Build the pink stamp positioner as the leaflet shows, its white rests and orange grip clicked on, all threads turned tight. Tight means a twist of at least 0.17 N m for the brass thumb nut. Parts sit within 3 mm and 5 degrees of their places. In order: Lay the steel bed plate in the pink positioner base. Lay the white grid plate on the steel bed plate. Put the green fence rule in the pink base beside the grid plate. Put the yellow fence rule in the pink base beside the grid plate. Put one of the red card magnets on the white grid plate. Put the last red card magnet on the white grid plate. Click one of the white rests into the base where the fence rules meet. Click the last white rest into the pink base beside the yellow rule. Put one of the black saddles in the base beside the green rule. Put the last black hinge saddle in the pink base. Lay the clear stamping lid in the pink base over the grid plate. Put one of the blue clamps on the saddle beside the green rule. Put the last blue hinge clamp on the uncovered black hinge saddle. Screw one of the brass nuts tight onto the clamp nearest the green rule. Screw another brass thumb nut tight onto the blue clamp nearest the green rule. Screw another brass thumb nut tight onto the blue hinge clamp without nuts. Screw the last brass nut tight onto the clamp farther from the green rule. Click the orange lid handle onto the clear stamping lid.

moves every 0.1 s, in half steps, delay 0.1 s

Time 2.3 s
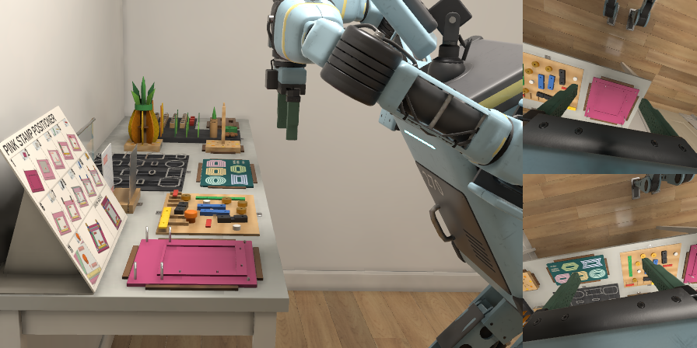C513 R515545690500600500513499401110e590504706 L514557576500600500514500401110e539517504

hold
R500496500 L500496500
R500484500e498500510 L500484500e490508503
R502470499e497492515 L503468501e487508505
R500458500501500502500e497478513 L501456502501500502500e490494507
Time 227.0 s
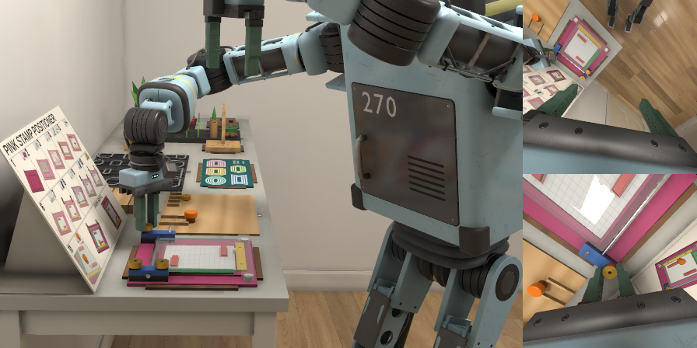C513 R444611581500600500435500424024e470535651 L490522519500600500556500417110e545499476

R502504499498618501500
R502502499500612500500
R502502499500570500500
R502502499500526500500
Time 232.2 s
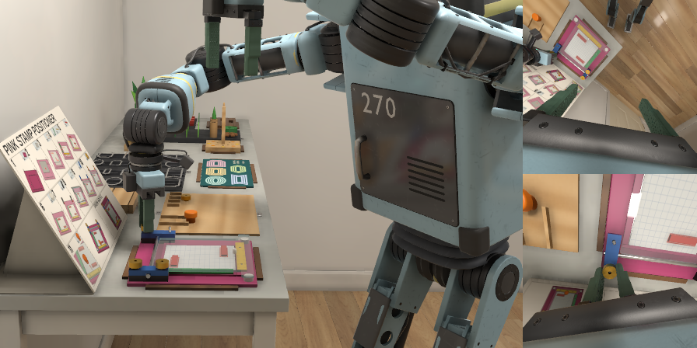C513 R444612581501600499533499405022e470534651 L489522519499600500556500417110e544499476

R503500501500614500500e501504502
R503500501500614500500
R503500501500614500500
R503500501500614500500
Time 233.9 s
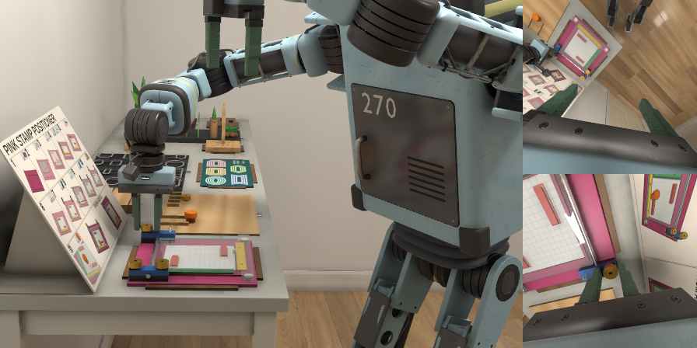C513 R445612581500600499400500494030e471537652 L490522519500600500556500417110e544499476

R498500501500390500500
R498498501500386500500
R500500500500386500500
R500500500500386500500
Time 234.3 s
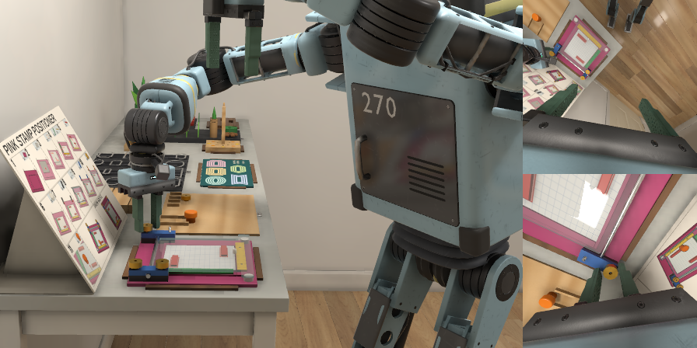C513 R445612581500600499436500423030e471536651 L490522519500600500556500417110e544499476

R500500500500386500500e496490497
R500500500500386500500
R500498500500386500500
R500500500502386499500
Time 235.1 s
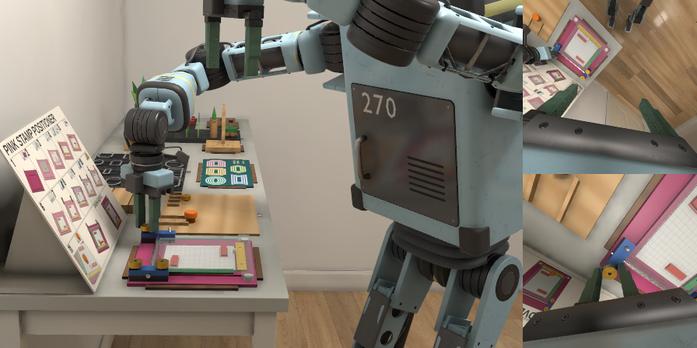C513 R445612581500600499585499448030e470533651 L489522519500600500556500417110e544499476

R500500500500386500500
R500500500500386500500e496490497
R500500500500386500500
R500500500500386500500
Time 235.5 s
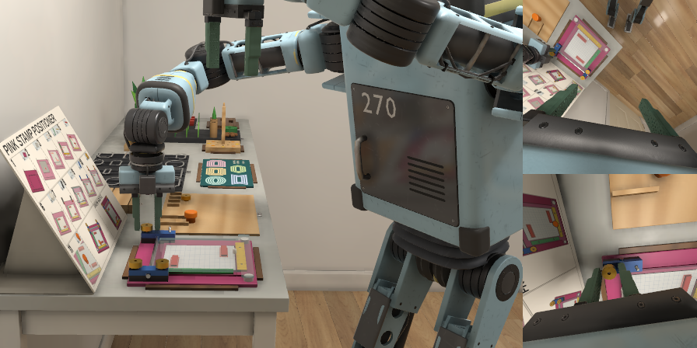C513 R445612581501600499595500531030e469532651 L489522519500600500556500417110e544499476

R500500500500386500500
R500500500500386500500e498492496
R500500500500386500500
R498500501501394502494
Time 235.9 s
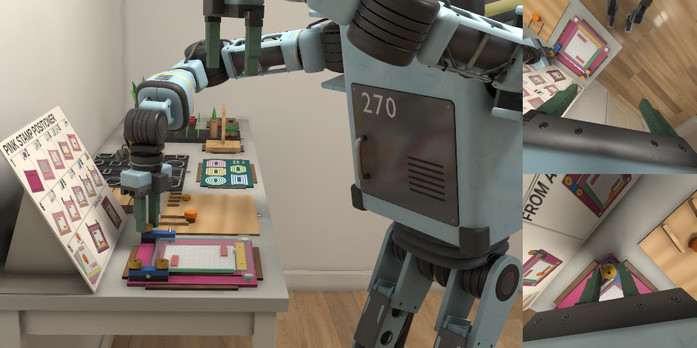C513 R445612581501600499539500592030e469531650 L490522519499600500556500417110e544499476

R500502500500434500500
R500500500500478500494
R500500500
R500500500500508500500
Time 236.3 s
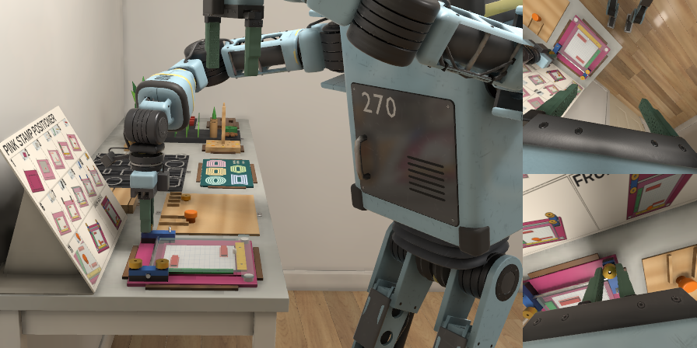C513 R445612581501600499500501600023e469530650 L489522519500600500556500417110e545499476

R500500500500548500500
R500500500500590500494e500500500
R500500500500610500500
R500500500500614500500
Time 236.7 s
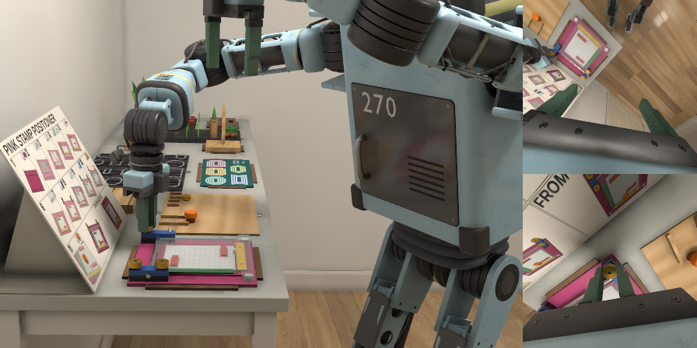C513 R445612581501600499544500590022e469531650 L489522519500600500556500417110e545499476

R501500502500614500500
R501500502500614500500e501500502
R501500502500614500500
R501500502500614500500
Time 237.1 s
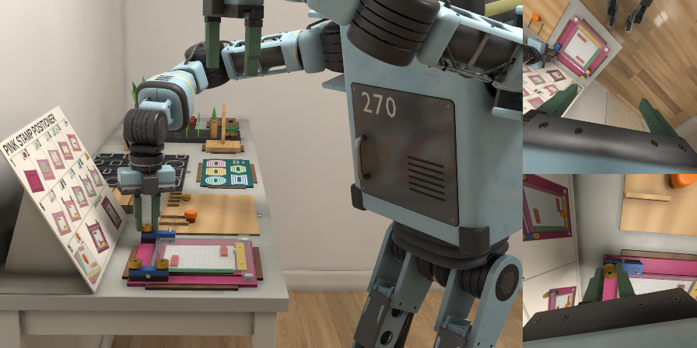C513 R445612581501600499597500525022e469532650 L489522519500600500556500417110e545499476

R501500502500614500500
R501500502500614500500e501502502
R501500502500614500500
R503500501500614500500
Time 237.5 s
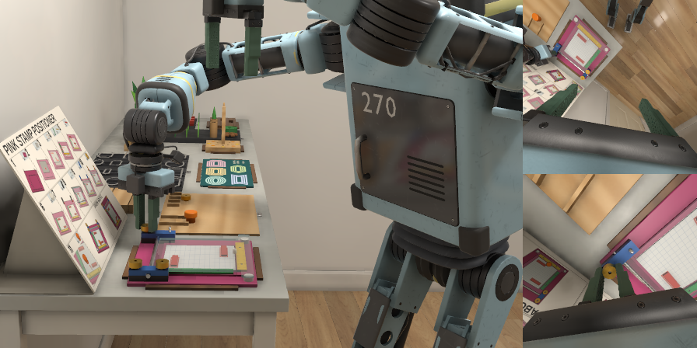C513 R444612581501600499583499444022e470533651 L489522519500600500556500417110e545499476

R503500501500614500500
R503500501500612500500e501502502
R503500501500614500500
R503500501500614500500
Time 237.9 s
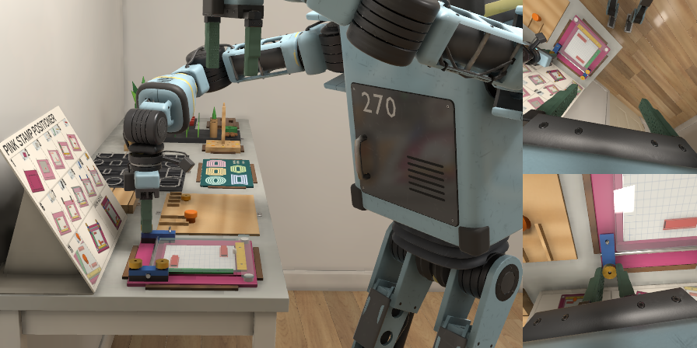C513 R444612581500600499512499401022e470534651 L489522519500600500556500417110e545499476

R503500501500614500500
R503500501500614500500e501502502
R504498498500614500500
R504498498500614500500
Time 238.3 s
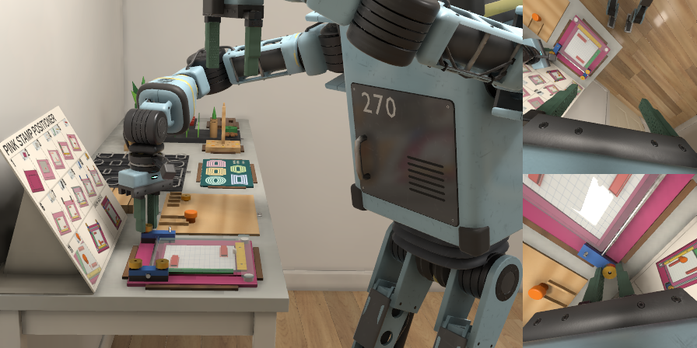C513 R444612581500600499432500426022e470535651 L489522519500600500556500417110e545499476

R502498499500612500500
R502498499500606500500e501504502
R502498499500568500500
hold
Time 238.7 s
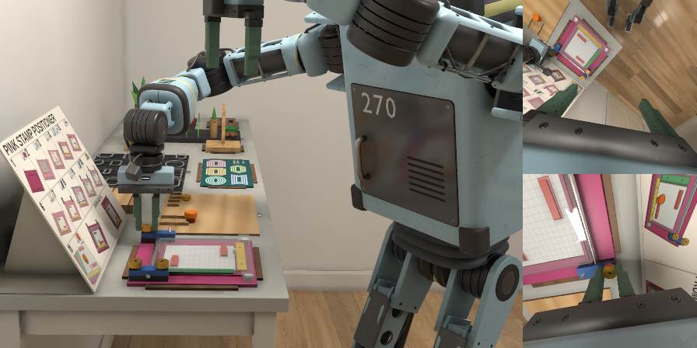C513 R445612582501600499400501496022e471537652 L489522519500600500556500417110e544499476

hold
R502498499500500500500
hold
R502498499500500500510
R502498499500500500508
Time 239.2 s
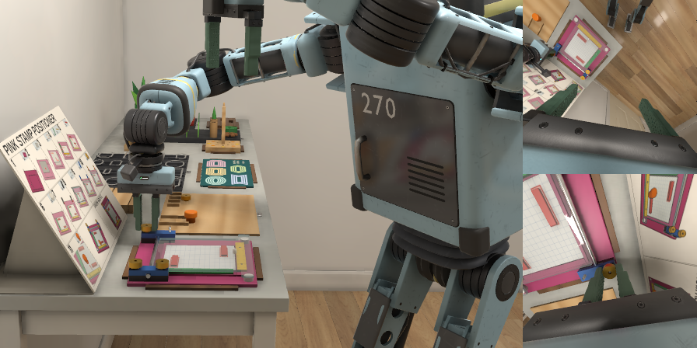C513 R445612582501600499400501500024e471537652 L489522519500600500556500417110e544499476

hold
hold
R500502500500492500500
R500500500500452500500
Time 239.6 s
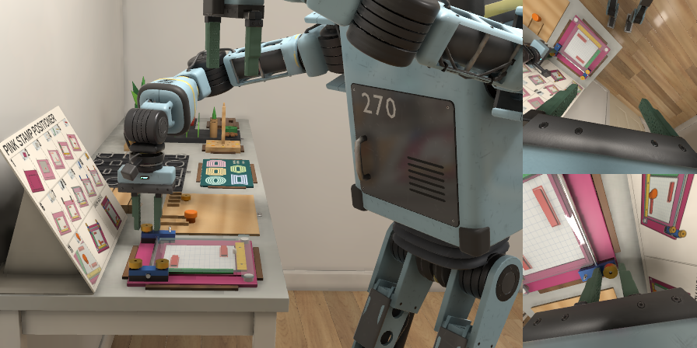C513 R445612581501600499400501500030e471537652 L489522519500600500556500417110e544499476

R500500500500410500500
R500500500500390500500e497490499
R500500500500386500500
R498500501500386500500
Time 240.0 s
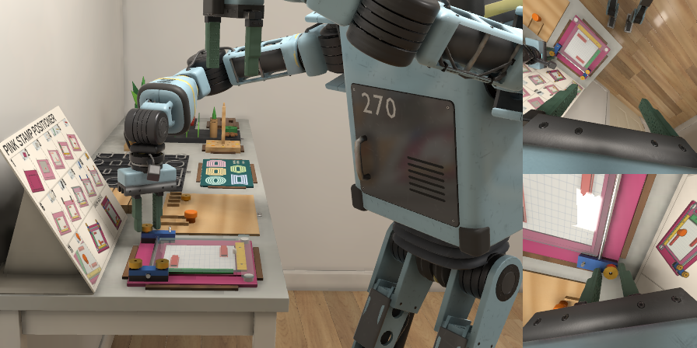C513 R445612581500600499421500438030e471536651 L490522519500600500556500417110e544499476

R500502500500386500500
R500500500500386500500e496490497
R500498500500386500500
R500498500500386500500
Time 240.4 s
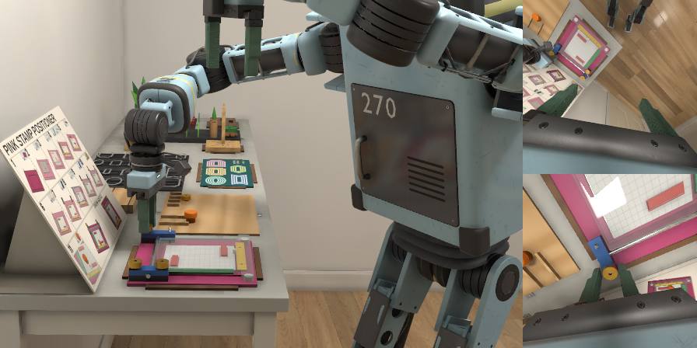C513 R445612581500600499496499400030e470535651 L489522519500600500556500417110e544499476

R500500500500386500500
R500500500500386500500e498492496
R500500500502386499500
R500500500500388500500
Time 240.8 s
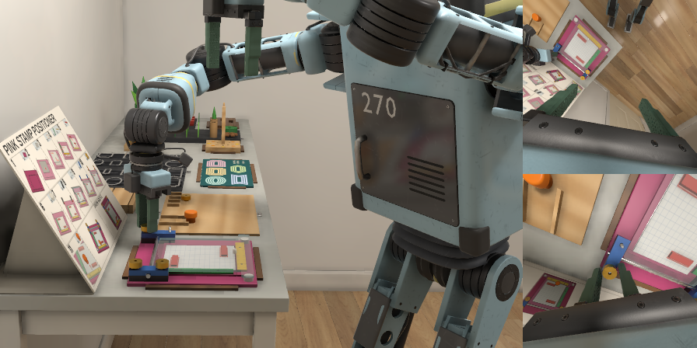C513 R445612581500600499572499431030e470533651 L490522519499600500556500417110e544499476

R500502500500386500500
R498500501500386500500e496490497
R500500500500386500500
R500500500500386500500
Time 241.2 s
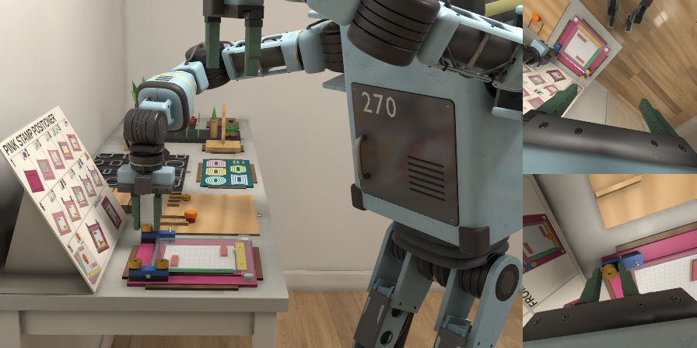C513 R445612581501600499600499509030e469532650 L489522519500600500556500417110e545499476

R500500500500386500500
R500500500500386500500e497492499
R500500500500386500500
R500500500500386500500
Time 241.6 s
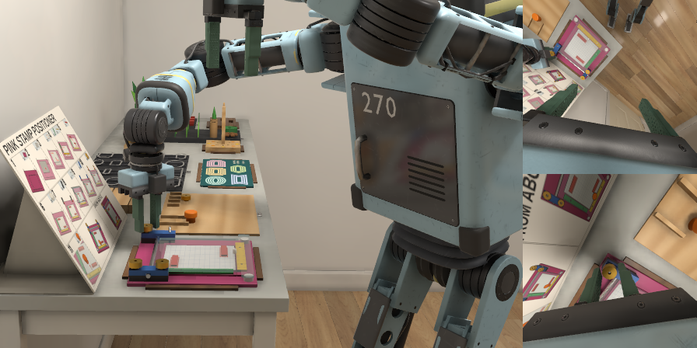C513 R445612581501600499558500582030e469531650 L489522519500600500556500417110e545499476

R500498500500394500494
R500500500500434500500
R500500500500478500494
hold
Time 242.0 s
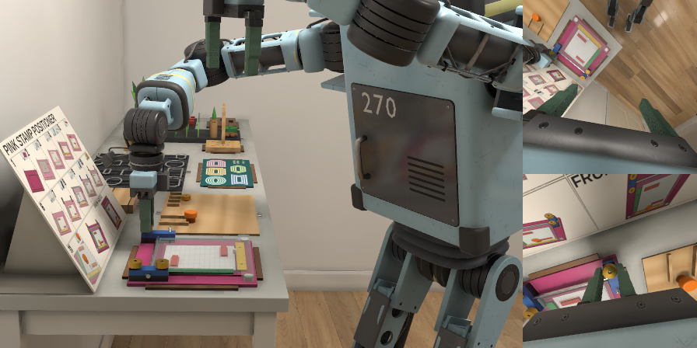C513 R445612581501600500500500600023e469530650 L490522519499600500556500417110e544499476

R500500500500508500500
R500500500500548500500e500496500
R500500500500590500494
R500500500501610502500
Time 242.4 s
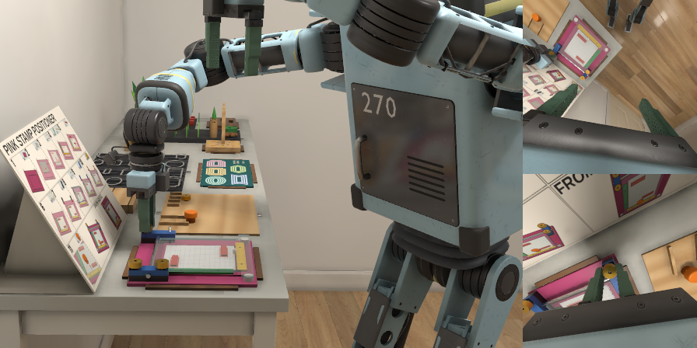C513 R445612581501600499524500597022e469530650 L490522519500600500556500417110e544499476

R500500500501612502500
R501500502500612500500e501502502
R501500502498614501500
R501500502500614500500
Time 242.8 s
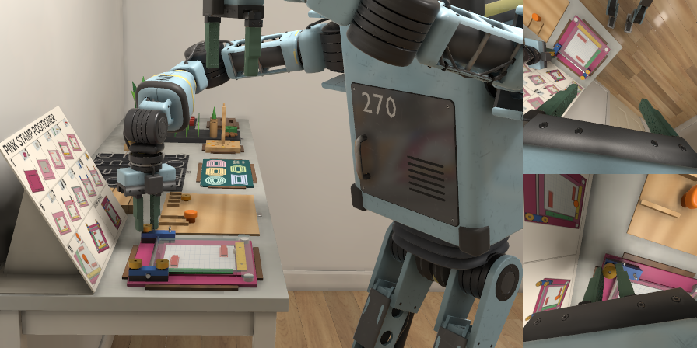C513 R445612581501600499589500546022e469531650 L489522519500600500556500417110e545499476

R501500502500614500500
R501500502500612500500e500502500
R501500502500614500500
R501500502500614500500
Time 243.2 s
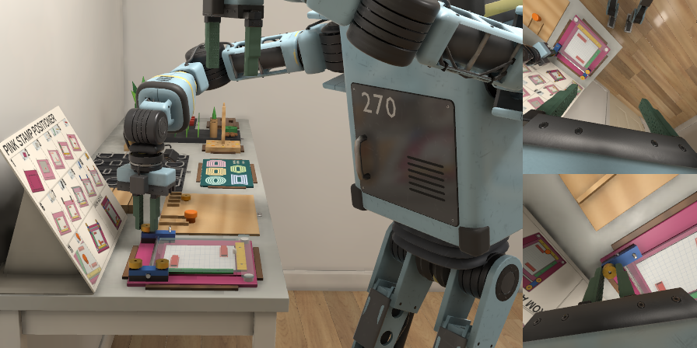C513 R445612581500600499593499463022e469533651 L489522519500600500556500417110e545499476

R503500501500614500500
R503500501500612500500e501502502
R503500501500612500500
R503500501500616500500
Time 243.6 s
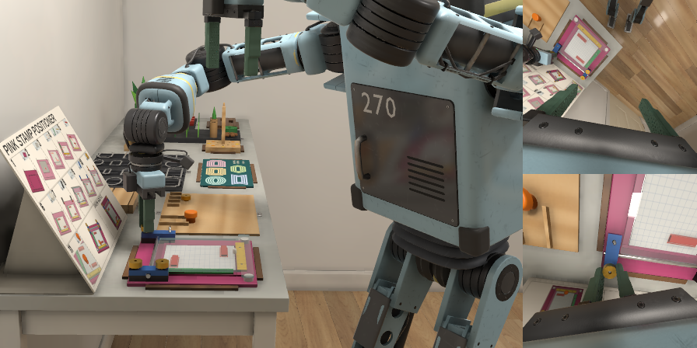C513 R444612581500600499534499406022e470534651 L489522519500600500556500417110e544499476

R503500501500618500500e501504502
R503500501500618500500
R503500501500618500500
R502500499500616500500
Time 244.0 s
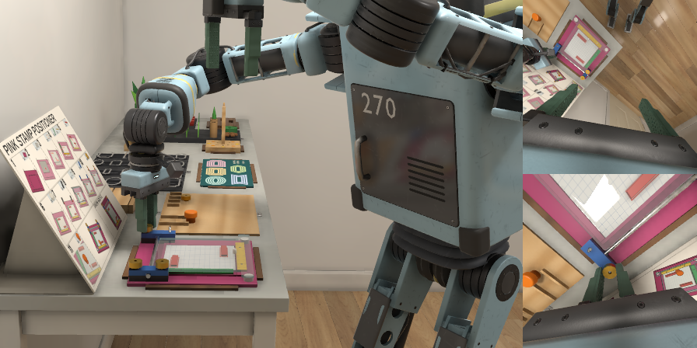C513 R444612581500600500448500414022e470535651 L489522519500600500556500417110e544499476

R502500499498604501500e503502501
R502500499498594501500
R502500499500590500500
R502500499500578500500
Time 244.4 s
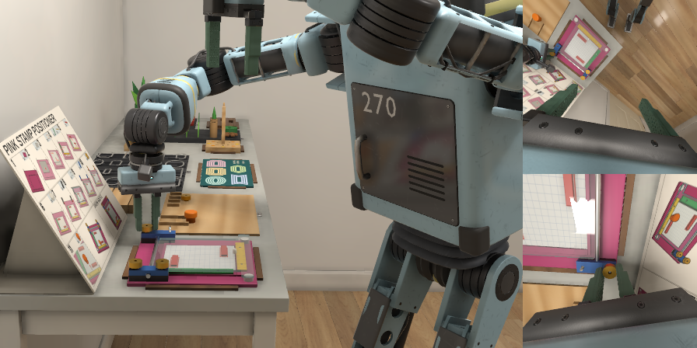C513 R445612581500600499404500472023e471536652 L490522519499600500556500417110e545499476

R502500499500544500500
R501500502
hold
R501500502500502500504
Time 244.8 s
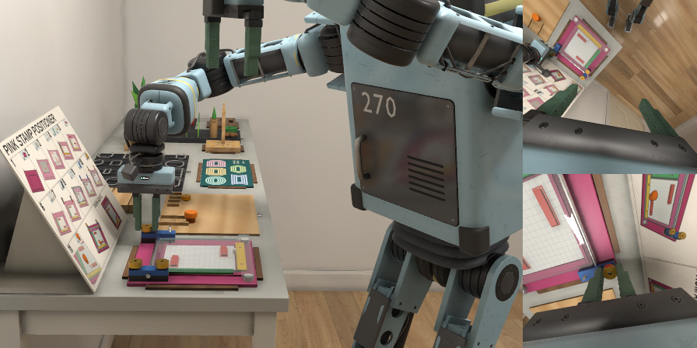C513 R445612581500600499400500499024e471537651 L489522519500600500556500417110e545499476

hold
hold
R501500502500500500510
R501500502500500500507
